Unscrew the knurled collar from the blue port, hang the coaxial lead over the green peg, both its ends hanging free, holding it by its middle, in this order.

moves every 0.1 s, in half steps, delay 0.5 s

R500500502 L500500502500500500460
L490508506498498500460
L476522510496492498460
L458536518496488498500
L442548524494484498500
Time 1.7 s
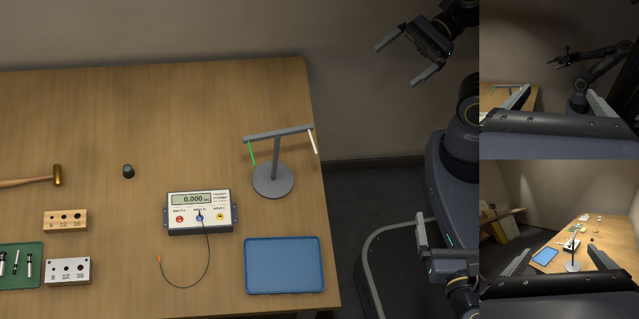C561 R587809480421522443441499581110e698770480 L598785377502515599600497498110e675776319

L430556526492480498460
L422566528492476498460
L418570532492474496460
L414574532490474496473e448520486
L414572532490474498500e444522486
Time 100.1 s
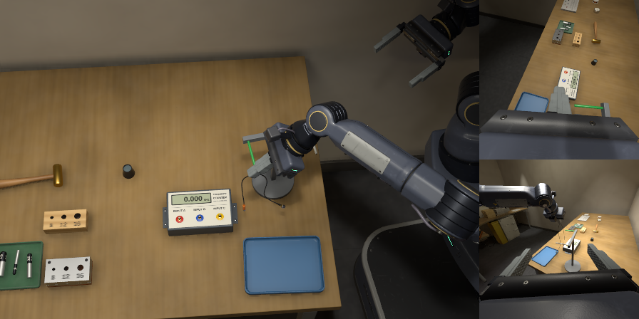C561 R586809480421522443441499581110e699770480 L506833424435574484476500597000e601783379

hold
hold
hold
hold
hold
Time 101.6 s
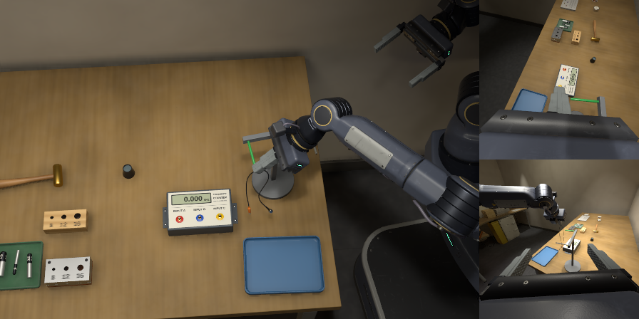C561 R586809480421522443441499581110e699770480 L508834426435574483476500597000e601783381

hold
L498500516
L494504534
L490508550
L488508552
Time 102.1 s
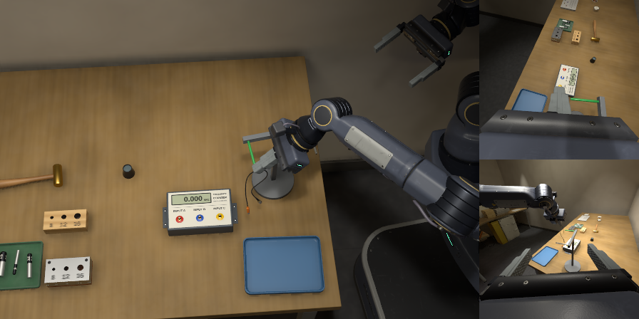C561 R586809480421522443441499581110e699770480 L508834426435574483476500597000e601783381

L488512556
L490514550
L494518534
L498520514
L500514502
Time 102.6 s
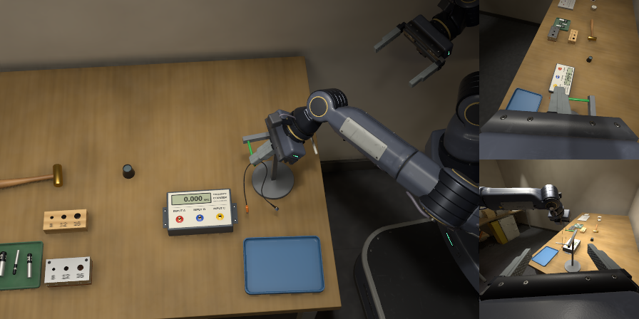C561 R586809480421522443441499581110e699770480 L506835434435574483475500597000e600786387

hold
hold
hold
L504498500
hold
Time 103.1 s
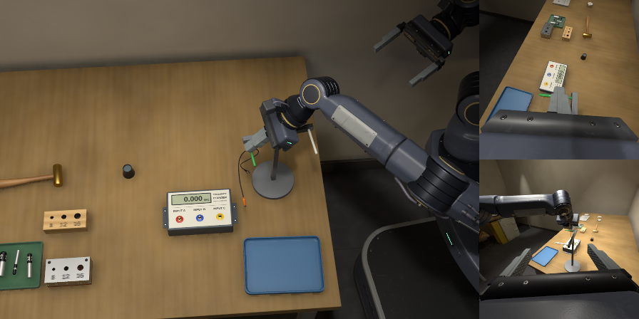C561 R586809480421522443441499581110e699770480 L504840444435574483475501597000e597793397

hold
hold
hold
L502498498500500500518
hold
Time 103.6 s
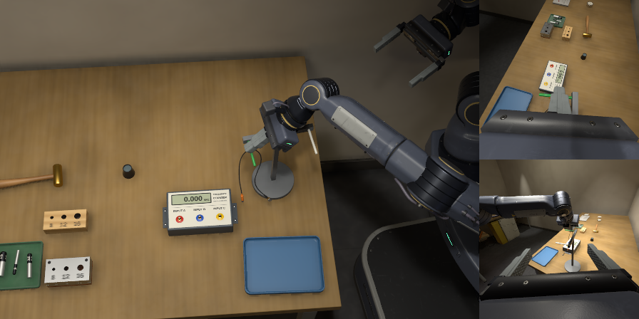C561 R586809480421522443441499581110e699770480 L504841444435574483475500597000e597793397

hold
hold
L504496498
L506484500
L510468500500500500540
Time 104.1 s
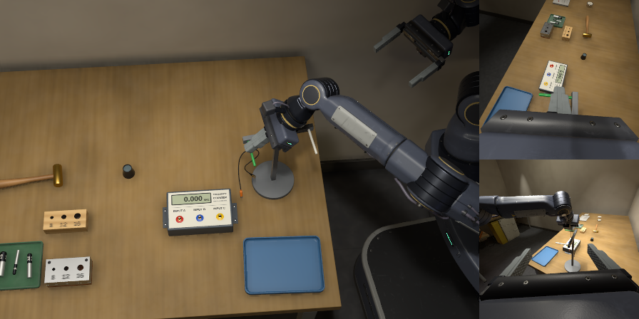C561 R586809480421522443441499581110e699770480 L504841444435574483476500597000e597793397

L518454498500500500540
L526446494500500500538
L534438490
L538438488
L536444488
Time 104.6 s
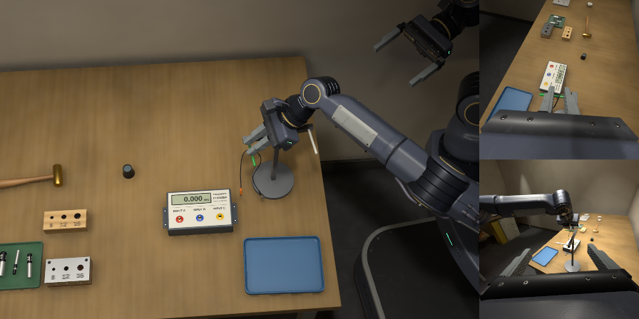C561 R586809480421522443441499581110e699770480 L504839444435574483476500597025e597793397

L534450488
L528460490
L522470492
L512484496
hold
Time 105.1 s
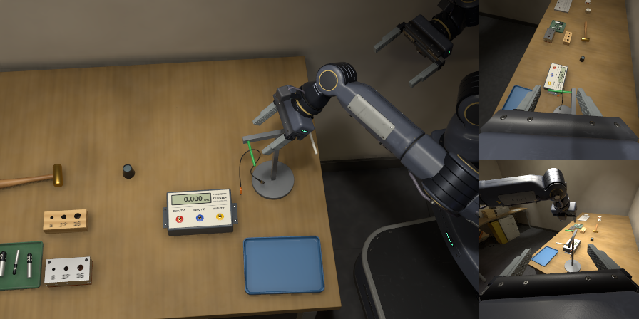C561 R586809480421522443441499581110e699770480 L512824442435574483476500597070e602785394

L502498498
hold
hold
hold
hold
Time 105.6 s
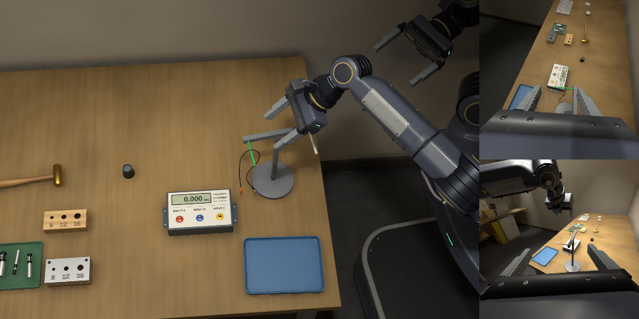C561 R586809480421522443441499581110e699770480 L517816441435574483476501597070e606779391

hold
hold
hold
hold
hold
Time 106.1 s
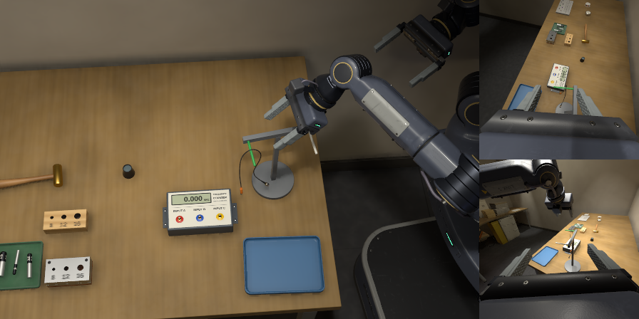C561 R586809480421522443441499581110e699770480 L517816441435574483476501597070e606780391

hold
hold
hold
hold
hold
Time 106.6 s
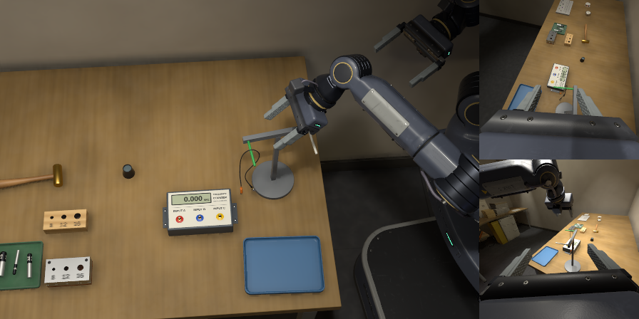C561 R586809480421522443441499581110e699770480 L517816441435574483476501597070e606780391

hold
hold
hold
hold
hold
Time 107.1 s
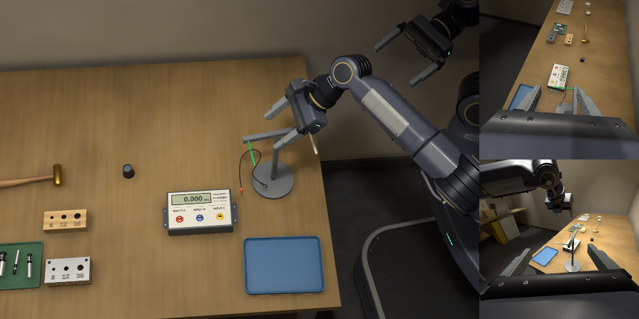C561 R586809480421522443441499581110e699770480 L517816441435574483476501597070e606780391

hold
hold
hold
hold
hold
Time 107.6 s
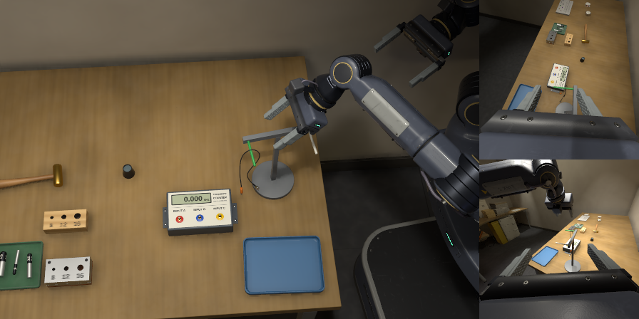C561 R586809480421522443441499581110e699770480 L517816441435574483476501597070e606780391

hold
hold
hold
hold
hold
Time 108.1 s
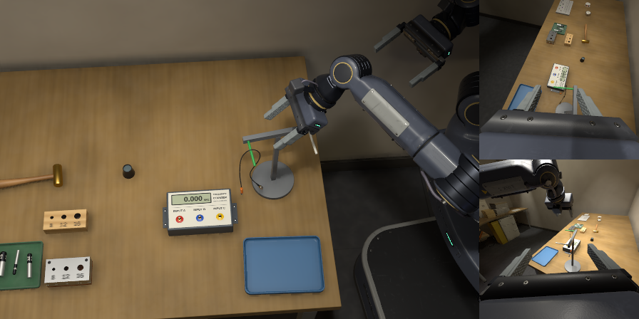C561 R586809480421522443441499581110e699770480 L517816441435574483476501597070e606780391

hold
hold
hold
hold
hold
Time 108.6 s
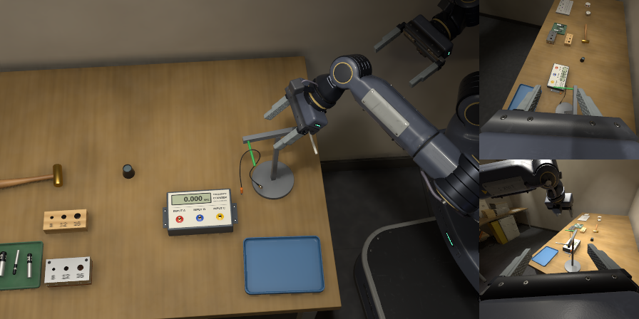C561 R586809480421522443441499581110e699770480 L517816441435574483476501597070e606780391

hold
hold
hold
hold
hold
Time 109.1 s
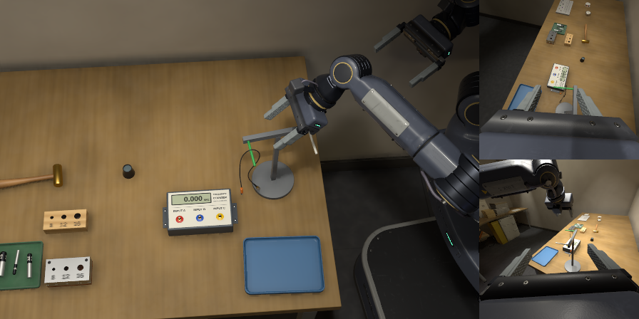C561 R586809480421522443441499581110e699770480 L517816441435574483476501597070e606780391

hold
hold
hold
hold
hold
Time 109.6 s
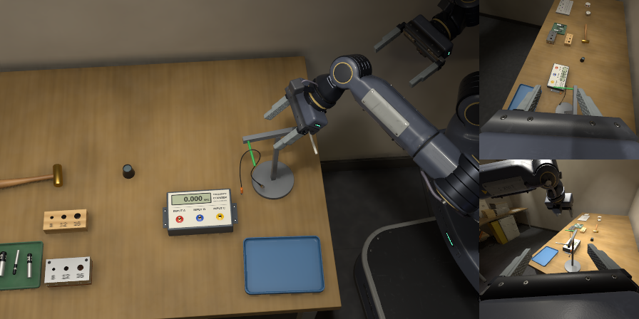C561 R586809480421522443441499581110e699770480 L517816441435574483476501597070e606780391

hold
hold
hold
hold
hold
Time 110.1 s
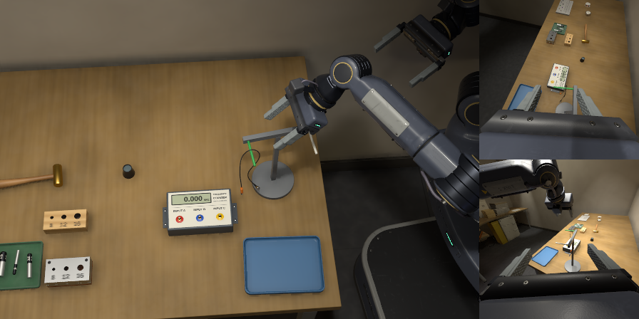C561 R586809480421522443441499581110e699770480 L517816441435574483476501597070e606780391

hold
hold
hold
hold
hold
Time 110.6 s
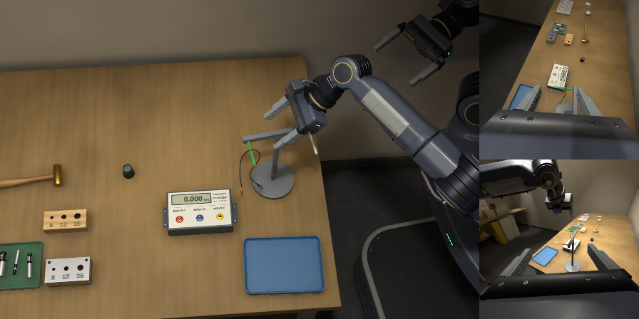C561 R586809480421522443441499581110e699770480 L517816441435574483476501597070e606780391

hold
hold
hold
hold
hold
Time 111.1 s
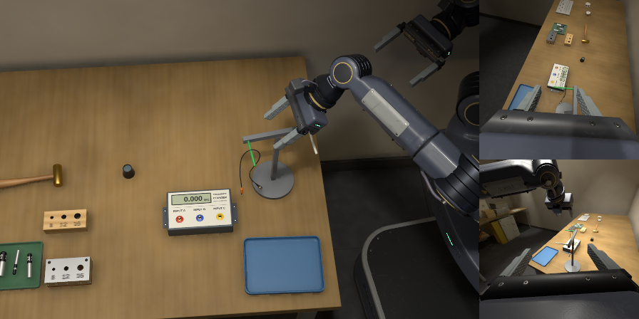C561 R586809480421522443441499581110e699770480 L517816441435574483476501597070e606780391

hold
hold
hold
hold
hold
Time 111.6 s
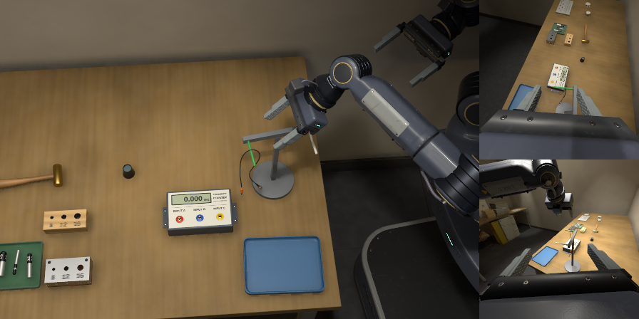C561 R586809480421522443441499581110e699770480 L517816441435574483476501597070e606780391

hold
hold
hold
hold
hold
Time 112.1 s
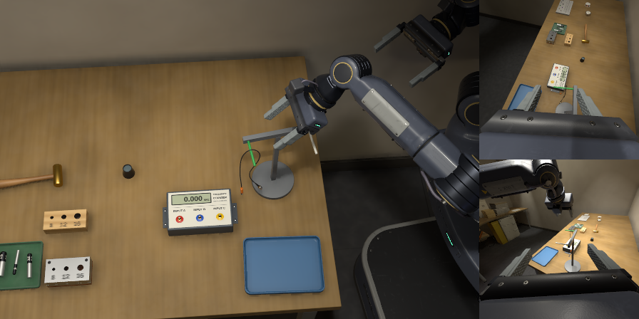C561 R586809480421522443441499581110e699770480 L517816441435574483476501597070e606780391

done
